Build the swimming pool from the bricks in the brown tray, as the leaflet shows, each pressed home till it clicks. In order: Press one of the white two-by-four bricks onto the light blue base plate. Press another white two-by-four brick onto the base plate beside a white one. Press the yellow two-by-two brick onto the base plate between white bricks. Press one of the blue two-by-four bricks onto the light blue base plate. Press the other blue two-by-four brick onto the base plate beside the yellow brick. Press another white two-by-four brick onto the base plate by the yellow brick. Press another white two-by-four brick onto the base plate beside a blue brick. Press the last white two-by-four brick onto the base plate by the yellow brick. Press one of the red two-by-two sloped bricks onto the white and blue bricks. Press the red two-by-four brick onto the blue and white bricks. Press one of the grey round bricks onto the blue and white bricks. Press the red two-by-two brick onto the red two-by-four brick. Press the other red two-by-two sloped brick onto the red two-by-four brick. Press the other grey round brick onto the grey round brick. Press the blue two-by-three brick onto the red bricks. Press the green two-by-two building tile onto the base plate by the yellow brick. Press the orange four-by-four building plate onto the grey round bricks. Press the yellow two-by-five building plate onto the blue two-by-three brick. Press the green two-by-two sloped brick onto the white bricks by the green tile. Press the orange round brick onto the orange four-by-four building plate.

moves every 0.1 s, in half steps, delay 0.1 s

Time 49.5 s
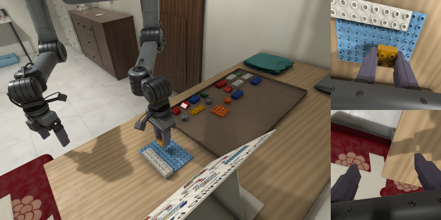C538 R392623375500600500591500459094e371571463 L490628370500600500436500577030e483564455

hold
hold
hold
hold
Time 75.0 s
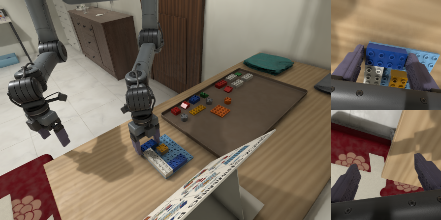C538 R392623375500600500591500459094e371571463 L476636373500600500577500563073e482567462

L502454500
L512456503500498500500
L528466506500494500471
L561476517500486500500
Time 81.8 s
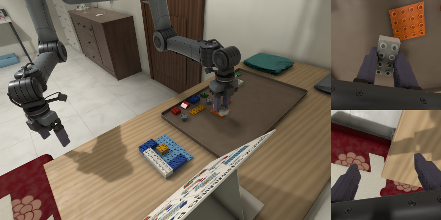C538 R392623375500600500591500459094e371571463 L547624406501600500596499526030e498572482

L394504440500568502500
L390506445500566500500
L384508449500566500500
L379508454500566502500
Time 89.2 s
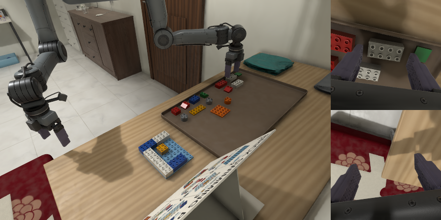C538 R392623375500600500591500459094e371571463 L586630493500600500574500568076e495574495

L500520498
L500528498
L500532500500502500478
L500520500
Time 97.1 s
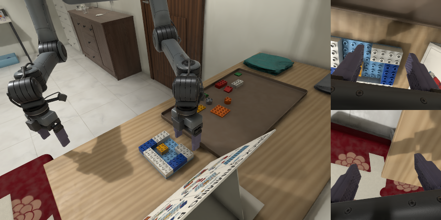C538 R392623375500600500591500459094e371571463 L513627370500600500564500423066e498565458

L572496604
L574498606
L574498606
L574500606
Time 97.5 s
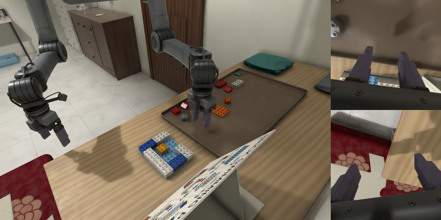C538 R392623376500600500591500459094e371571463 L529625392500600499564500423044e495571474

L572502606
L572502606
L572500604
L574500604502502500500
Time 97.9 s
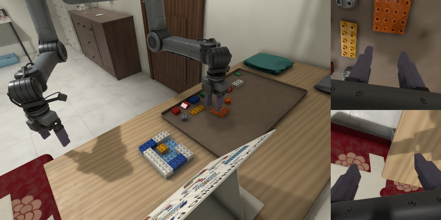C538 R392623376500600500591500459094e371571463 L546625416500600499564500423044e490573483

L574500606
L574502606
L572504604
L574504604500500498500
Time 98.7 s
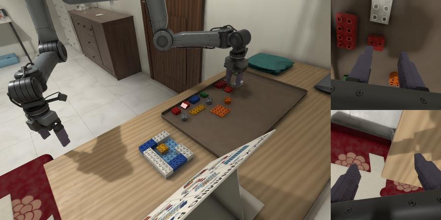C538 R392623375500600500591500459094e371571463 L579627463500600500563500422044e497573486

L540516557
L520516530
L507512511
hold
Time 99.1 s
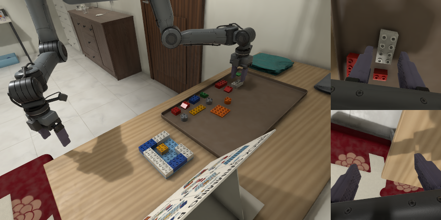C538 R392624376500600500591500459094e371571463 L589630476500600500563500422044e505572491

hold
hold
L500510498
L500520498
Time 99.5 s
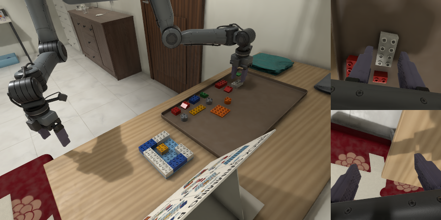C538 R392623375500600500591500459094e371571463 L589631476500600500563500422044e505572492

L500528500
L500530500500502500478
L498518500
L498506498500500500500
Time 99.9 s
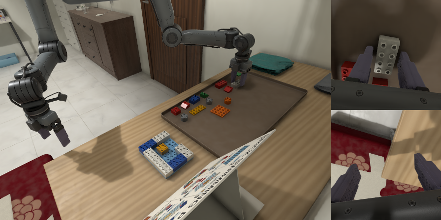C538 R392623376500600500591500459094e371571463 L589637476500600500562500422044e506572496

hold
L500500500
hold
L500496502
L500482500500500500490
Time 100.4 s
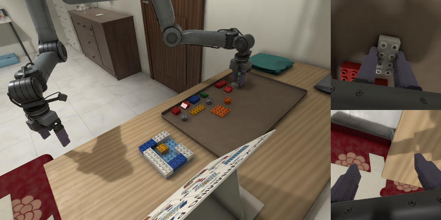C538 R392623375500600500591500459094e371571463 L589637476500600500563500422030e506572496

L500466498
L499454486500496500500
L498452470500492500500
L493462433500482500500
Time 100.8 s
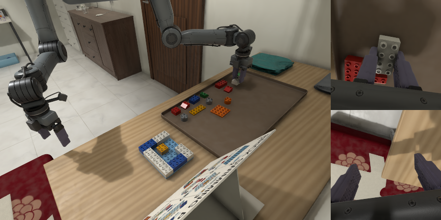C538 R392624376500600500591500459094e371571463 L589630475500600500564500423030e505572491

L486474399500470500500
L475484378500464500500
L468492371500462502500
L462496375500460500500
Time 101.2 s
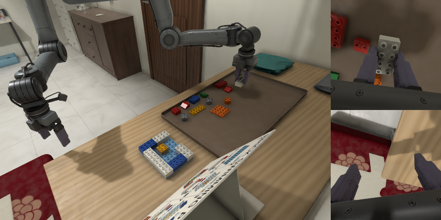C538 R392623375500600500591500459094e371571463 L585623455500600500578500437030e504572485

L457498380500458500500
L449500386498458500500
L442500391498460500500
L436502397498460500500
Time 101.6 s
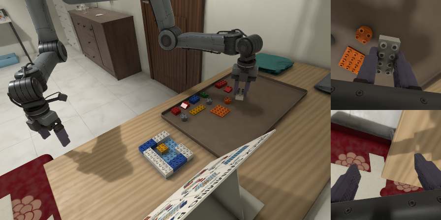C538 R392623375500600500591500459094e371571463 L575623428500600501594500465030e504571481

L429500402498460500500
L421500410500460500500
L416502415500460502500
L410502421498460502500
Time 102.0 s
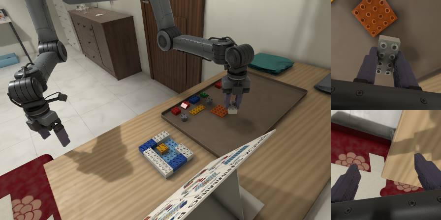C538 R392623375500600500591500459094e371571463 L559623406500600501600500495030e502571477

L401502426498460500500
L395506436500460500500
L390506439500458500500
L382506443500458500500
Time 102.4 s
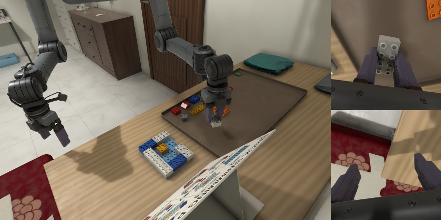C538 R392623375500600500591500459094e371571463 L537624390500600500596500527030e499570472

L378508450500460502500
L379510460500464502500
L392510469500468500500
L425512480498478500500
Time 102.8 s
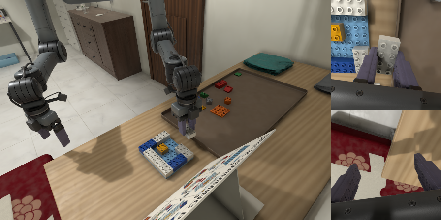C538 R392623375500600500591500459094e371571463 L510626379500600501584500555030e493569468

L463514491498488500500
L486510497
L496508498
hold
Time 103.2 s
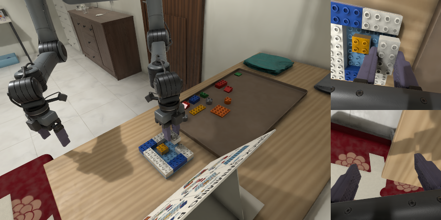C538 R392623376500600500591500459094e371571463 L499628377500600500577500564030e490569466

hold
hold
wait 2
L500502502
L502508502
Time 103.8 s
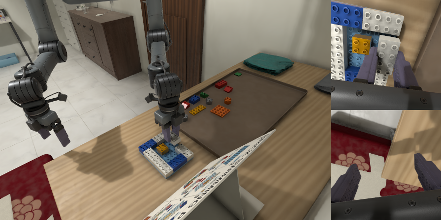C538 R392623375500600500591500459094e371571463 L499629377500600500577500564030e489569466

L502510500
L502510500
L502510500
L500512502
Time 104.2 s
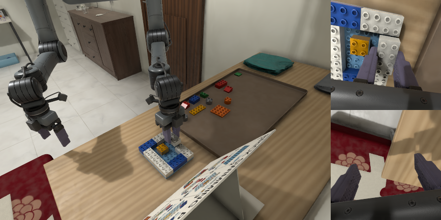C538 R392623375500600500591500459094e371571463 L499631377500600500577500564030e489569466

L500512500
L500512500
L500510500
L500510500
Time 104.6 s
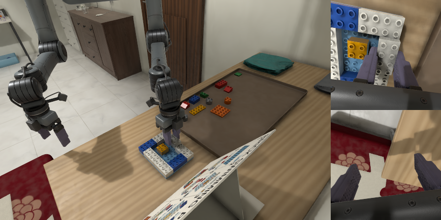C538 R392623375500600500591500459094e371571463 L499634377500600500577500564030e489569466

L500508500
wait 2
L500500500
L500502500
L500504500
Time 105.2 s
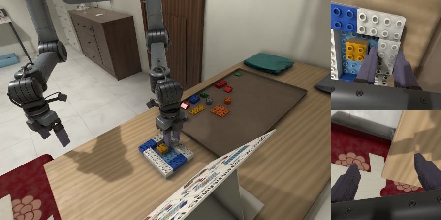C538 R392623375500600500591500459094e371571463 L499635377500600500577500564030e489569466

hold
L498504500
hold
L500502500
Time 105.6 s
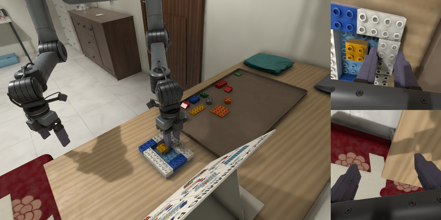C538 R392623375500600500591500459094e371571463 L499636377500600500577500564030e488569466

L502504500
hold
L500508502
L500516506
L499524510
L499528512
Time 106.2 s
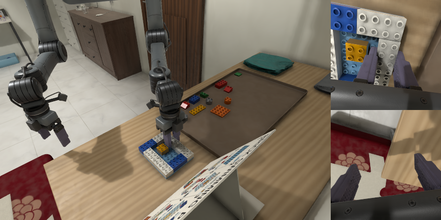C538 R392623375500600500591500459094e371571463 L499636377500600500577500564030e488569466

L499532514502500500500
L499530514
hold
hold
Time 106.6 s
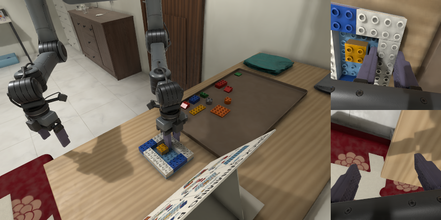C538 R392623375500600500591500459094e371571463 L499636377500600500577500564030e488569466

L499514508
L500502502502500500510
L500500500502500500508
hold
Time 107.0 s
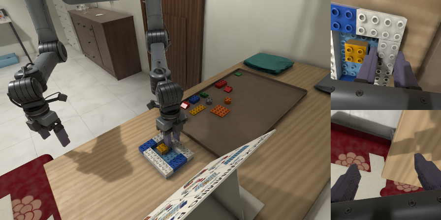C538 R392624375500600500591500459094e371572463 L499636377500600500577500564030e488569465

hold
L500496500500500500500
L500476500
L500458500
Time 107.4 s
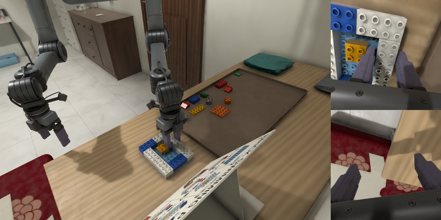C538 R392623375500600500591500459094e371571463 L499635377500600500577500564038e488569465

L502458500
L508468503500502500506
L527478514500510500500
L552484530500522500500
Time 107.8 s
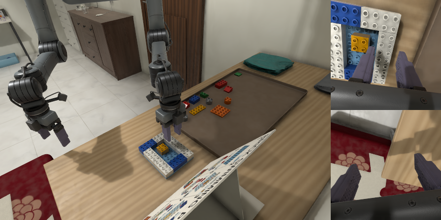C538 R392623375500600500591500459094e371571463 L500627377500600500578500562038e490569466

L578490548502534500500
L597494562502542500500
L603498570500546500500
L599502574500546500500
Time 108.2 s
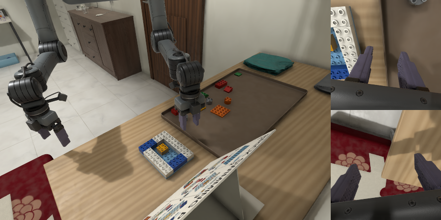C538 R392623375500600500591500459094e371571463 L522625390500600500594500534044e494572476

L592502579500546500500
L588500581500548500500
L583500587500548500500
L581500591500546498500
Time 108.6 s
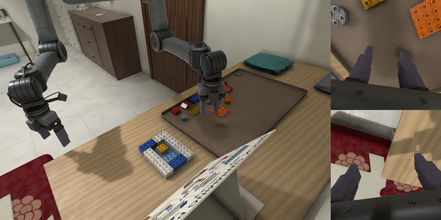C538 R392623375500600500591500459094e371571463 L540625406499600500600501503044e494573483

L575502594500546498500
L571502598500548500500
L566502601502548500500
L562504605502548498500
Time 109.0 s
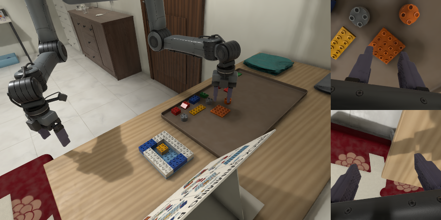C538 R392623375500600500591500459094e371571463 L559625430499600500593500462044e491574488

L556506611500546498500
L551508614500546500500
L544510608502544500500
L537512595502538500500
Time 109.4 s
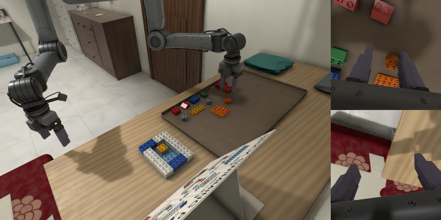C538 R392623376500600500591500459094e371571463 L570627452500600500577500436044e490574488

L523516566500526500500
L511518535500514500500
L503512512
hold
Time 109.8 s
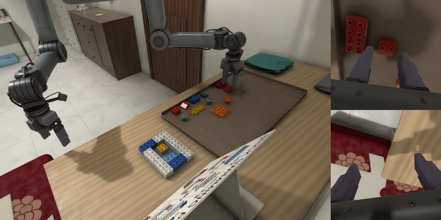C538 R392623376500600500591500459094e371571463 L574630464499600500564500423044e491574490

hold
L500500500
L500502500
L500510498
L500520498
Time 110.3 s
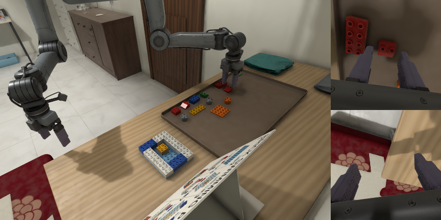C538 R392623375500600500591500459094e371571463 L574631464500600500564500423044e492574491

L500528500
L500532500500498500478
L498520500
hold
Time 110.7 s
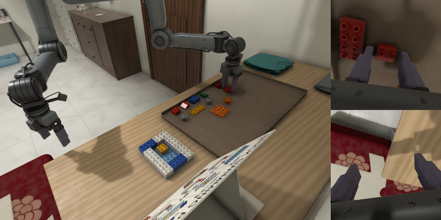C538 R392623376500600500591500459094e371571463 L574636464499600500565501424044e493574494

hold
hold
hold
L500498500
L500484500
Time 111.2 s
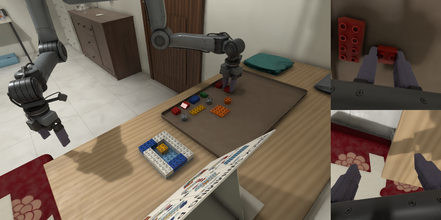C538 R392623375500600500591500459094e371571463 L574637464499600500565500424030e493574494

L500468498
L501458490500494500500
L500454476500486500500
L496462446500466500500
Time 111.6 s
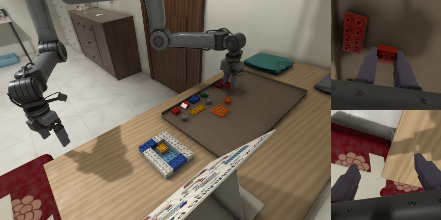C538 R392623376500600500591500459094e371571463 L574629462500600500567500426030e492574490

L493472415500444500500
L490482397502432500500
L485488390500426500500
L478494392498424500500
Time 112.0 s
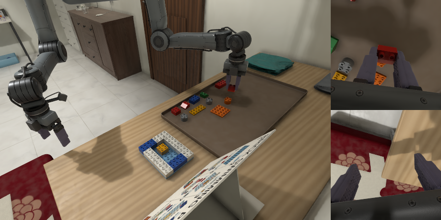C538 R392623375500600500591500459094e371571463 L572624443500600501593501462030e494574487

L472498394498424500500
L468500395500424500500
L464500399500424500500
L459500403500422500500
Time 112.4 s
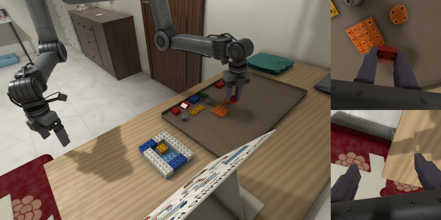C538 R392623375500600500591500459094e371571463 L565623420500600501598500520030e500572483

L455500404498422500500
L449500406498424500500
L445500411500424500500
L440500415500424500500
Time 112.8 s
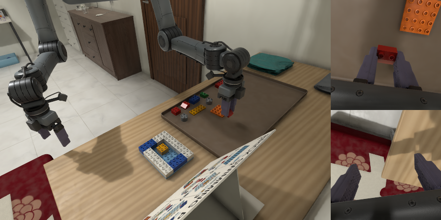C538 R392623375500600500591500459094e371571463 L554623399500600500570500572030e503570475

L434500417498422500500
L428502418498422500500
L424504422500424500500
L420504425500424500500
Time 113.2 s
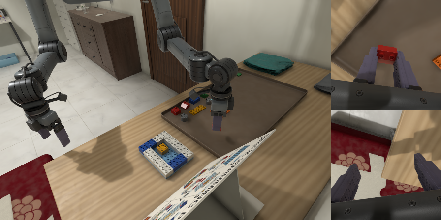C538 R392623376500600500591500459094e371571463 L538624380500600500517500599030e502566463

L415504429500424500500
L411506433500424500500
L413508437498428500500
L426512450498442500500
